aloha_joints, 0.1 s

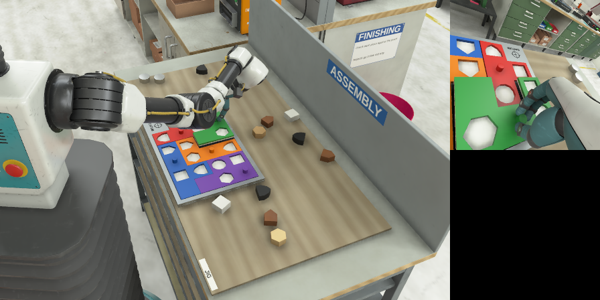R joints 44 29 46 61 -100 -88, 506 -378 60, -7 9 -99, 26 96 7, 7, tips 14 35 124, 23 57 125, 6 57 125, -10 43 56, -22 41 51. Torso joints 449. Base. Camera -692 -485 1021, 73 5 -68, 6 -100 0
[0.776, 0.500, 0.804, 1.064, -1.744, -1.529, 0.08, 0.014, 0.035, 0.124, 0.023, 0.057, 0.125, 0.006, 0.057, 0.125, -0.010, 0.043, 0.056, -0.022, 0.041, 0.051, 0.449, 0.000, 0.000, 0.000]

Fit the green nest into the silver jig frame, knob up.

[0.788, 0.496, 0.778, 1.056, -1.746, -1.550, 0.00, 0.015, 0.050, 0.119, 0.022, 0.050, 0.122, 0.006, 0.049, 0.122, -0.010, 0.043, 0.055, -0.021, 0.041, 0.051, 0.449, 0.000, 0.000, 0.000]
